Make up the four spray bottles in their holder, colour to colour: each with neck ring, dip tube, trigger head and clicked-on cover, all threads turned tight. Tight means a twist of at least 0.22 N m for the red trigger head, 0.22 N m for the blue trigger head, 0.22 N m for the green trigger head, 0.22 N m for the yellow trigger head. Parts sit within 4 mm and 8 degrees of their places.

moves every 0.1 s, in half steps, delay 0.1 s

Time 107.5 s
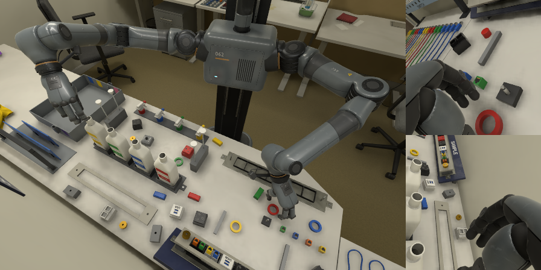C553 R400619365500600500543500410038t517519624i526574625m506574625r487540566e411604464 L569690311500600501450500587054t517488624i527418625m506418624r487460566e629607372

L500518500
hold
hold
hold
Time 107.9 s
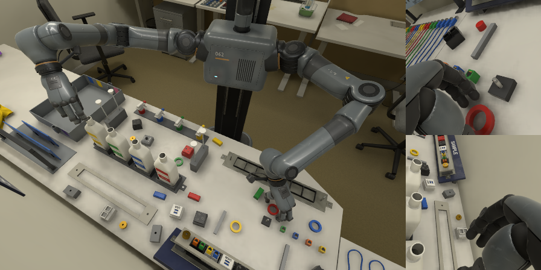C553 R400619365500600500543500410038t517519624i526574625m506574625r487540566e411604464 L569694311500600500451500587054t517488624i527418625m506418624r487460566e628609372

L500502500t500493500i500505500m500505500
L500504500
L500506500i500505500m500505500
L500504500t500496500i500505500m500505500
Lt500496500i500505500m500505500
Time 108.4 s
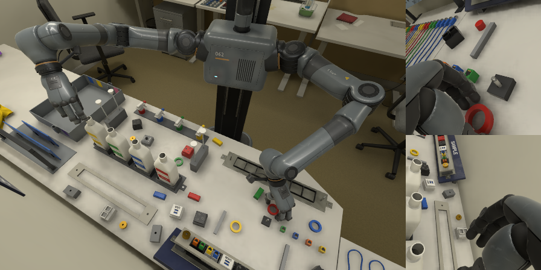C553 R400619365500600500543500410038t517519624i526574625m506574625r487540566e411604464 L568695311500600500451500587043t517482624i526423625m506423624r487460566e628610371

Lt500496500i500505500m500505500
Lt500496500i500505500m500505500
Lt500501500i499505500m500499500
Lt500497500i500501500m500501500
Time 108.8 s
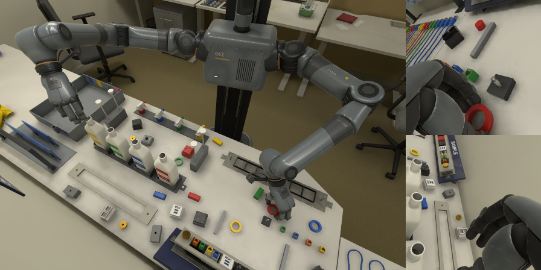C553 R400619365500600500543500410038t517519624i526574625m506574625r487540566e411604464 L568695311500600500451500587036t517480624i526427625m506428625r487460566e628610371

L500500500t500493498i500502499m500502499r500500499
L500480500t501488498i500504499m500505499r500500497
L498454500500504500500i500505499
L486428505500514500500t501490498i500506499m500506498r500500497
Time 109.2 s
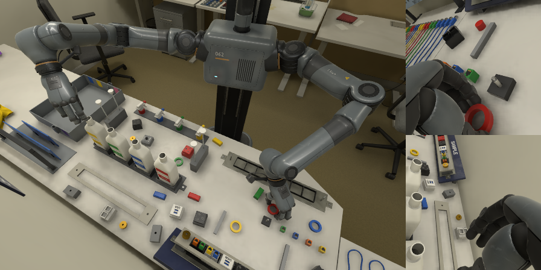C553 R400620365500600500543500410038t517519624i526574625m506574625r487540566e411604464 L568694311500600500451500587034t517479623i526428625m506428625r487460565e628609372

L473412510500522500500t501490498r500500497
L449414515500526500500
L427428520500526500500m500505499r500500497
L411444525500526500500
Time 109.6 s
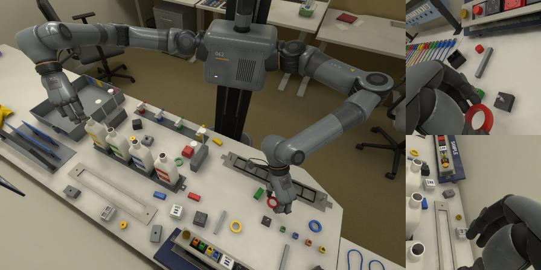C553 R400619365500600500543500410038t517519624i526574625m506574625r487540566e411604464 L562677313500600500463500593034t517478623i526428625m506428624r487460561e630602373

L403454528500524498500r500499497
L401458526500524500500
L403458526502522500500e446482475
L403458528500522500500r500499499e440484475
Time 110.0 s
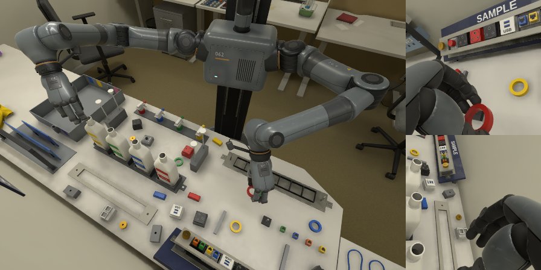C553 R400619365500600500543500410038t517519624i526574625m506574625r487540566e411604464 L542666318500600500482500598034t517478623i526428625m506428624r487459558e621600368

L403458528500524500500e443488479
L403460528500524502500
L401458528500524502500
L401458528500524500500
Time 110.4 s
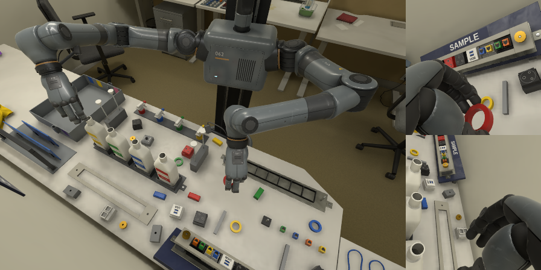C553 R400619365500600500543500410038t517519624i526574625m506574625r487540566e411604464 L520657324500600500499500600034t517478623i526428625m506428624r487458557e608597364

L403458526500524500500
L403458528500522502500
L403458528500522502500
L403458528500524500500
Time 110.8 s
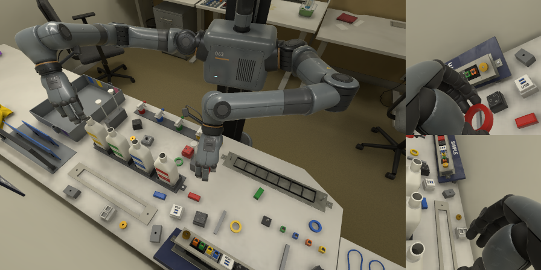C553 R400619365500600500543500410038t517519624i526574625m506574625r487540566e411604464 L499647330500600500516500599034t517478623i526428625m506428624r487458557e592594361

L403458528500524500500
L405458527498524502500
L411460525500522502500
L429468520500518502500
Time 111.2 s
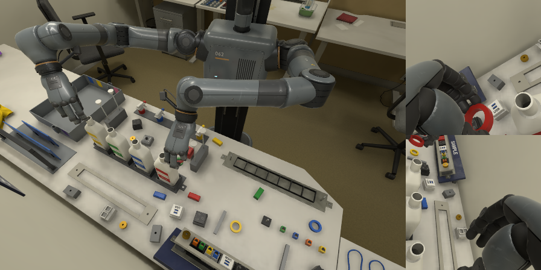C553 R400619365500600500543500410038t517519624i526574625m506574625r487540566e411604464 L478638336501600500534500594034t517478623i526428625m506428624r487458557e576592363

L451480513498512502500
L476490507
L494496502
hold
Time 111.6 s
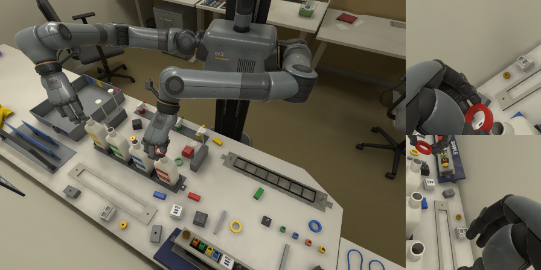C553 R399620365500600500543500410038t517519624i526574625m506574625r487540566e411604464 L466633339500600500542500591034t517478623i526428625m506428624r487458557e566590366

hold
hold
hold
L500516504
L498534506
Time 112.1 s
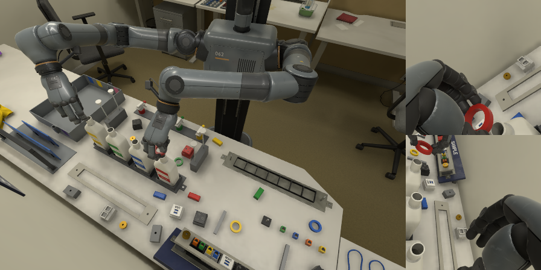C553 R400619365500600500543500410038t517519624i526574625m506574625r487540566e411604464 L466633339500600500542500591034t517478623i526428625m506428624r487458557e566590366

R502500500 L498540506
L498538506
L498530504
L500524502
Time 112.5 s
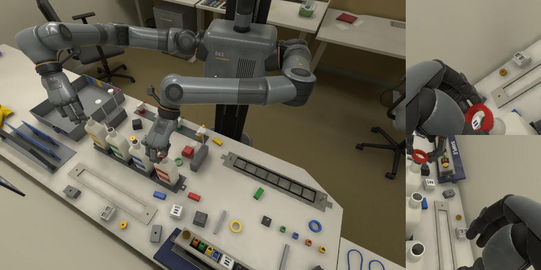C553 R400620365500600500543500410038t517519624i526574625m506574625r487540566e411604464 L466641340500600500542500591034t517478623i526428625m506428624r487458557e566593365

L500524500
L500528500
L500530500
L502528500
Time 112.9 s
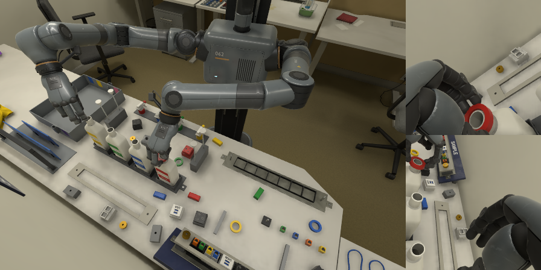C553 R400619365500600500543500410038t517519624i526574625m506574625r487540566e411604464 L465647340500600500542500591034t517478623i526428625m506428624r487458557e566596365

L502518500
hold
hold
hold
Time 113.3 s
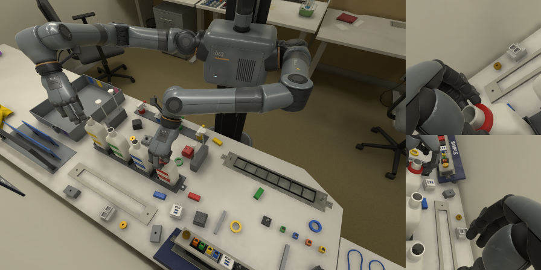C553 R400619365500600500543500410038t517519624i526574625m506574625r487540566e411604464 L466651340500600500542500591034t517478623i526428625m506428624r487458557e566597364

Lt501495499i500503499m500503499
Lt500499500i500501500m500501500
Lt500501500i500499500m500499500
Lt500501500i500498500m500498500
Lt500502500i500497500m500497500
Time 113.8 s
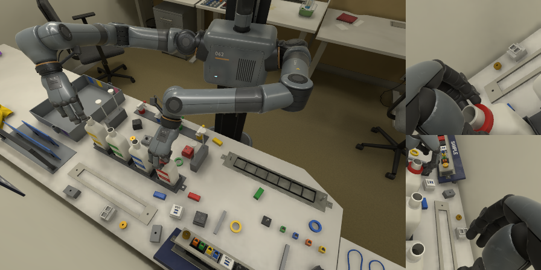C553 R400620365500600500543500410038t517519624i526574625m506574625r487540566e411604464 L466651340500600500542500591036t517480624i526427625m506427625r487458557e566597364

Lt500502500i500497500m500497500
Lt500508500i501492500m500492500r500501503
Lr500501505
Lr500501505
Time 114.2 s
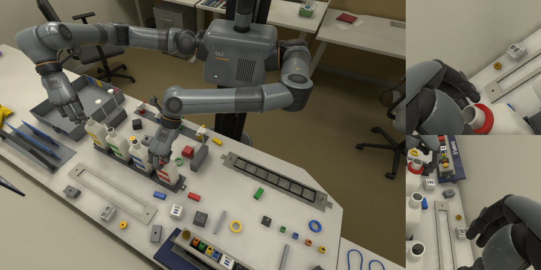C553 R400620365500600500543500410038t517519624i526574625m506574625r487540566e411604464 L466651340500600500542500591047t516485624i526421625m506421625r487459559e566597364

Lr500501506
hold
Lr500500503
hold
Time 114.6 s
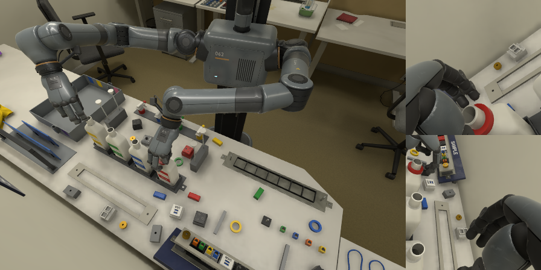C553 R400620365500600500543500410038t517519624i526574625m506574625r487540566e411604464 L466651340500600500542500591054t516488624i527418625m506418625r487460566e566597364

Lr500500501
L500486500
L500466502
L518446495498496500500
L547434487498486500500
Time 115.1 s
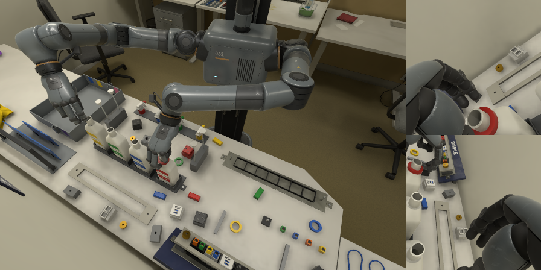C553 R400620365500600500543500410038t517519624i526574625m506574625r487540566e411604464 L466646340500600500542500591054t516489623i527418625m506418625r487460567e566596365

L575438478500478500500
L592450471502476500500e570478492
L600462468502474500500e572488492
L602468468500474498500
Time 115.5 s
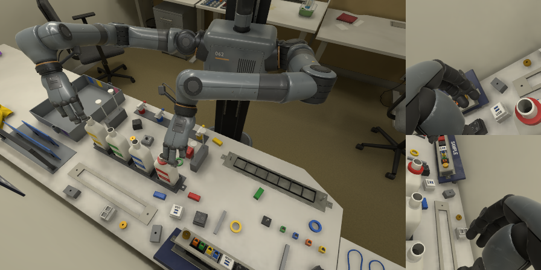C553 R400619365500600500543500410038t517519624i526574625m506574625r487540566e411604464 L483634335499600499527501596054t516489623i527418625m506418625r487460567e577589363

L602474468500476498500
L604486468502476500500
L604502468502476500500
L604518466500474498500
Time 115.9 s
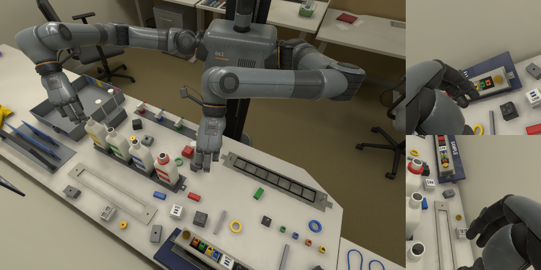C553 R400620365500600500543500410038t517519624i526574625m506574625r487540566e411604464 L505630328499600499509501600054t516489623i527418625m506418625r487460567e595587363

L600532466500474498500
L596544468502476498500
L594550471502476498500
L592552471500476500500
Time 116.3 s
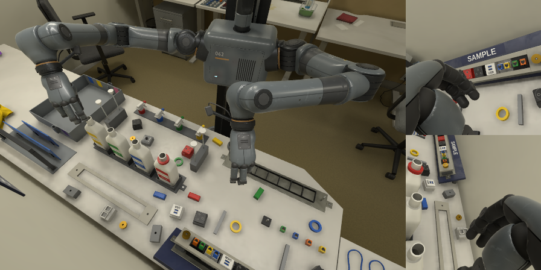C553 R400620365500600500543500410038t517519624i526574625m506574625r487540566e411604464 L527637321500600500490500599054t516489623i527418625m506418625r487460567e610589366

L592552471500476500500
L592552471500476498500
L592552469500476500500
L592552471500476500500
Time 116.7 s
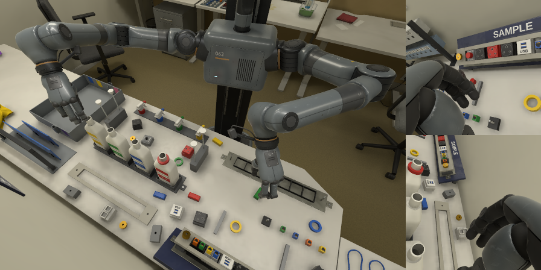C553 R400619365500600500543500410038t517519624i526574625m506574625r487540566e411604464 L547649314500600500472500596054t516489623i527418625m506418625r487460567e623593370

L594552471500476500500
L592550471500478500500
L592550469500478500500
L592552469500476500500
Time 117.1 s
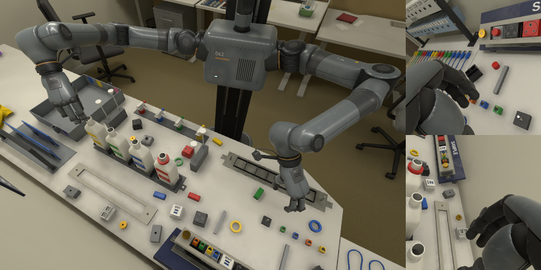C553 R400619365500600500543500410038t517519624i526574625m506574625r487540566e411604464 L568660308500600500456500590054t516489623i527418625m506418625r487460567e632596376

L594552471500476498500
L594552471500476498500
L592552471500476500500
L590550471500476500500
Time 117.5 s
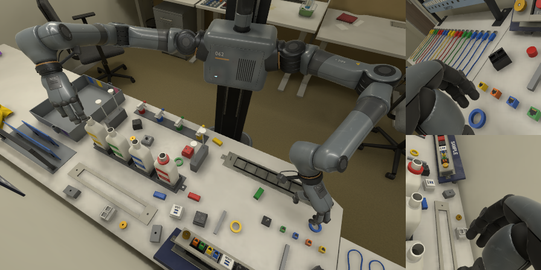C553 R400619365500600500543500410038t517519624i526574625m506574625r487540566e411604464 L588672301500600500440500580054t516489623i527418625m506418625r487460567e637600379

L579542475500480500500
L557532481498486500500
L535520488498490500500
hold
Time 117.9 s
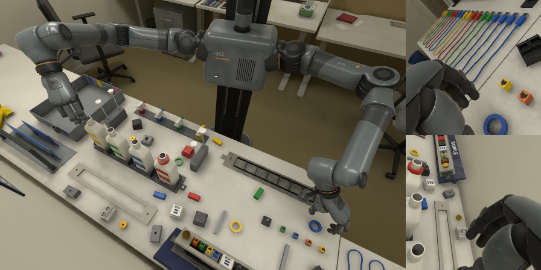C553 R400619365500600500543500410038t517519624i526574625m506574625r487540566e411604464 L604680297500600500430500572054t516489623i527418625m506418625r487460567e639603381

L502500500
hold
hold
L500516500
L500534500
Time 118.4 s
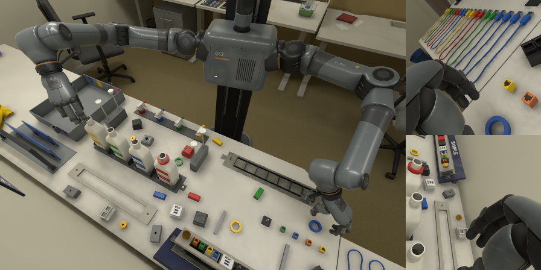C553 R400620365500600500543500410038t517519624i526574625m506574625r487540566e411604464 L604680296500600500429500571054t516489623i527418625m506418625r487460567e639603381

L498548500e489512489
L498550500
L498544500
L502534502
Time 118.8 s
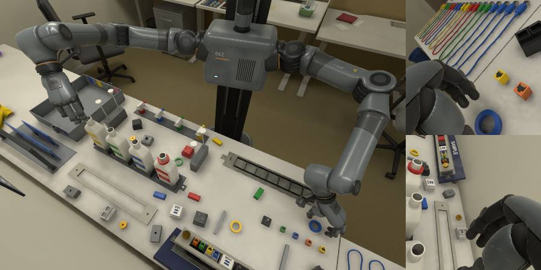C553 R400620365500600500543500410038t517519624i526574625m506574625r487540566e411604464 L604690296500600500430500571054t516489623i527418625m506418625r487460567e638606379

L500518500
L500506500
hold
hold
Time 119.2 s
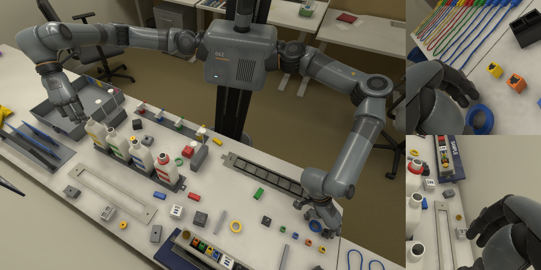C553 R400620365500600500543500410038t517519624i526574625m506574625r487540566e411604464 L604694296500600500430500571054t516489623i527418625m506418625r487460567e637608378

L500502500t500495500i500505500m500505500
L500504500
L500506500t500495500i500505500m500505500
Lt500496500i500505500m500505500
Lt500496500i500505500m500505500
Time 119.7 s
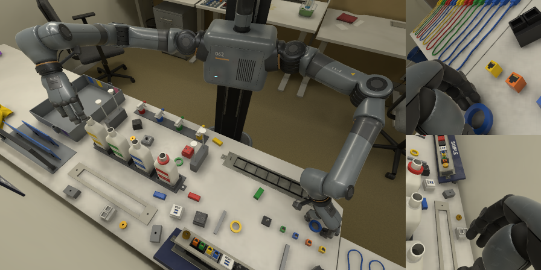C553 R400619365500600500543500410038t517519624i526574625m506574625r487540566e411604464 L604695296500600500429500571044t517484624i526423625m506423625r487460567e637608378

Lt500496500i500505500m500505500
Lt500496500i500505500m500505500
Lt500501500i500505500m500505500
Lt500499500i500501500m500501500
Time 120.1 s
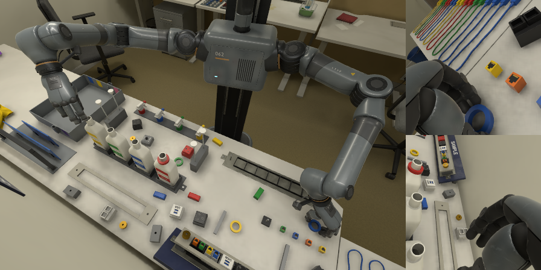C553 R400619365500600500543500410038t517519624i526574625m506574625r487540566e411604464 L604695296500600500429500571036t517481624i526428625m506429625r487460567e637608378

L500498500t501494499i500501499m500501499r500500499
L500482502t501488498i500502499m500502498r500500497
L500458504t501488498i500504499m500504498
L497432512r500500497
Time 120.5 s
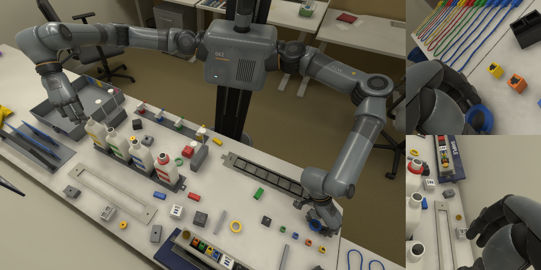C553 R400620365500600500543500410038t517519624i526574625m506574625r487540566e411604464 L604693296500600500429500571034t517479623i526428624m506429624r487460565e637608378

L491414523i500505500m500506499r500500497
L490402527r500500497
L490400529i500505499r500500497
L490402531
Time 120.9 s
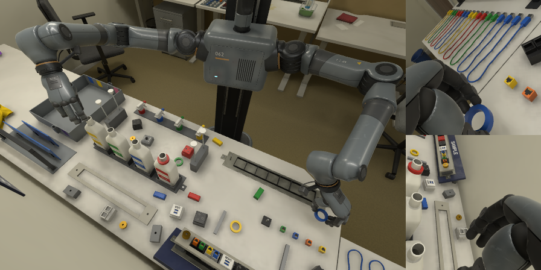C553 R400619365500600500543500410038t517519624i526574625m506574625r487540566e411604464 L603674301500600499429500571034t517479623i526429625m506429625r487460561e641600383

L490402531r500499497
L490400531
L490402529
L490406529r500499499
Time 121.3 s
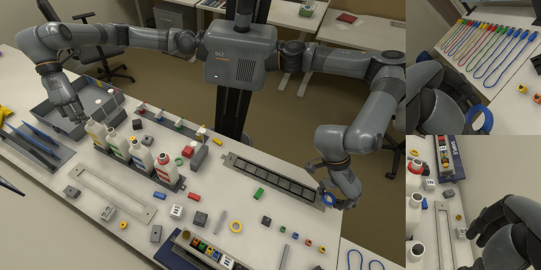C553 R400619365500600500543500410038t517519624i526574625m506574625r487540566e411604464 L600652308500600499429500571034t517479623i526429624m506429625r487459558e645593389

L492410527
L493428522502502500500
L495452514
L496476506
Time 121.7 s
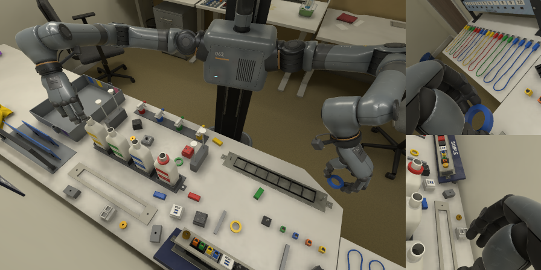C553 R400619365500600500543500410038t517519624i526574625m506574625r487540566e411604464 L598634313500600500430500571034t517479623i526429624m506429625r487458557e646589393

hold
hold
hold
hold
B500500493
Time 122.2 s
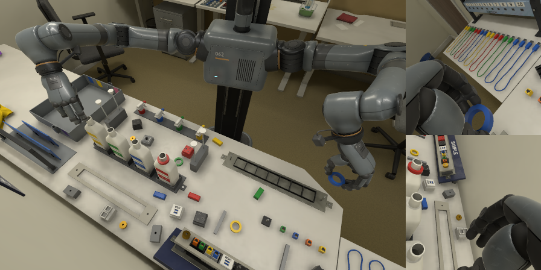C553 R400620365500600500543500410038t517519624i526574625m506574625r487540566e411604464 L598633313500600500430500571034t517479623i526429624m506429625r487458557e646588393

B500500482
R498500502 L498500500 B500500467
B500500454
B500500443
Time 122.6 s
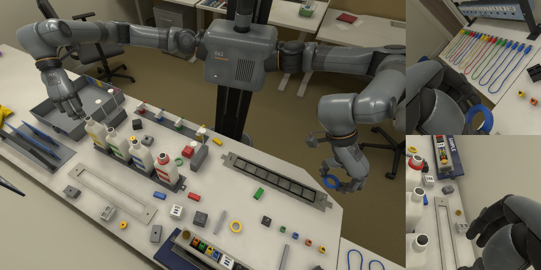C553 R395619372500600500539500408038t517519624i526574625m506574625r487540566e411604470 L591633311500600500433500574034t517479623i526429624m506429625r487458557e642588388

R496500504 L496498502 B500500436
B500500430
L498500500 B500500426
Lt499490498r500499499 B500500424
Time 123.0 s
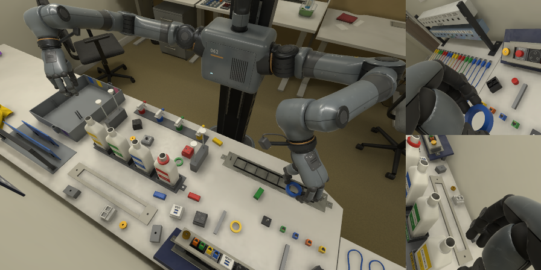C553 R379619401500600500521500402038t517519624i526574625m506574625r487540566e414604495 L560633304500600500448500585034t517479623i526429624m506429625r487458557e625588371

B500500425
B500500428
B500500433
B500500441
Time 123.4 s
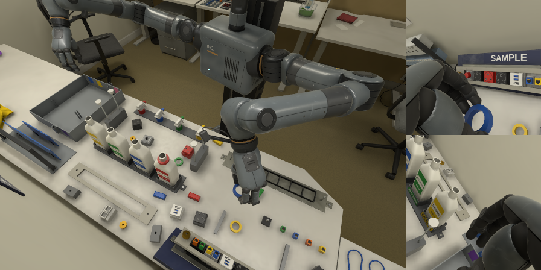C553 R368620439500600500499500400038t517519624i526574625m506574625r487540566e423604523 L523633305500600500469500595034t516479623i526429624m506429625r486457556e601588354

B500500451
R502500498 L504500498 B500500463
L504500498 B500500476
R502500496 L504500498t502490498 B500500489
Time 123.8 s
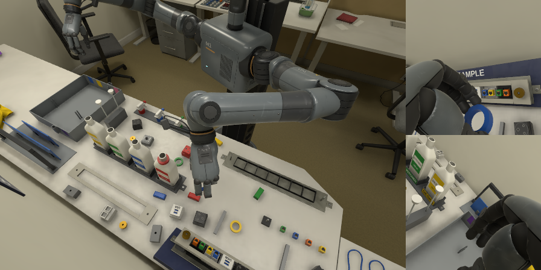C553 R366620467500600499483500401038t517519624i526574625m506574625r487540566e433604541 L497633310500600500484500599034t515479623i526429624m506429625r486457556e582588347

R502498494 L504500498
hold
hold
hold
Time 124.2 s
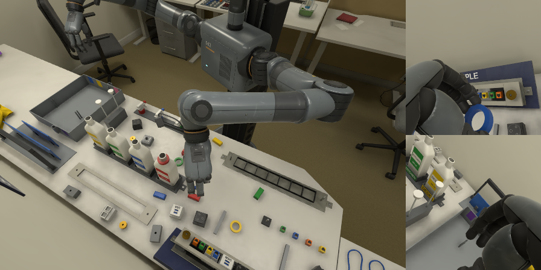C553 R366619469500600500481500402038t517519624i526574625m506574625r487540566e434604543 L495633310500600500486500599034t517479623i526429624m506429625r486457556e580588346

hold
L483500515500504500500
L464500530500508500500
L441498547500514500500
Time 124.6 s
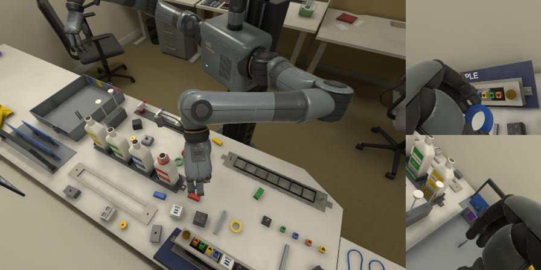C553 R366619469500600500481500402038t517519624i526574625m506574625r487540566e434604542 L494633311500600500487500599034t517479623i526429624m506429625r486457556e580588346

L423498561500518500500
L416498567500518500500
L414500569500518500500
L414500569500520500500
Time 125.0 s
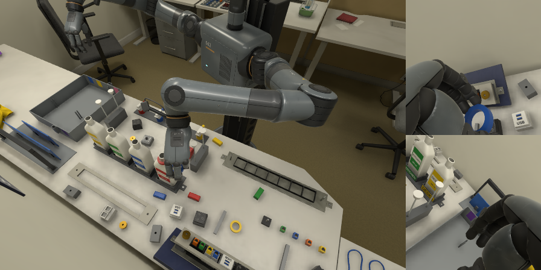C553 R366619469500600500481500402038t517519624i526574625m506574625r487540566e434604543 L478633323500600500498500600034t517479623i526429624m506429625r486457556e567589343

L416498567500520500500
L416498567500520500500
L416498569500520502500
L418500567500520502500
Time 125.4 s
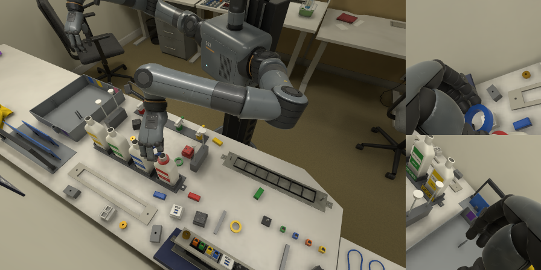C553 R366619469500600500481500402038t517519624i526574625m506574625r487540566e434604543 L459632338501600500513500599034t517479623i526429624m506429625r486457556e550590342

L421500563500518502500
L437500550500514500500
L458500534500510500500
L479500517
